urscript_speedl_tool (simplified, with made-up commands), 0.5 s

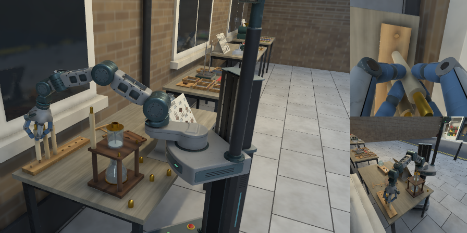R -632 659 1245, -29 96 2, -47 -16 87, 17, tips 0 -18 156, 19 0 157, 0 18 157, -18 0 157. Base. Camera 835, 2 39 92, 100 -6 0

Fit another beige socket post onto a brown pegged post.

speedl(in_tool([-0.050, -0.038, -0.199, 0.07, 0.05, -0.29]), a=5)
rq_move(251)
set_thumb([0.000, 0.000, 0.000])
set_index([0.000, 0.000, 0.000])
set_middle([0.000, 0.000, 0.000])
set_ring([0.000, 0.000, 0.000])
set_base([0.000, 0.000, 0.000])
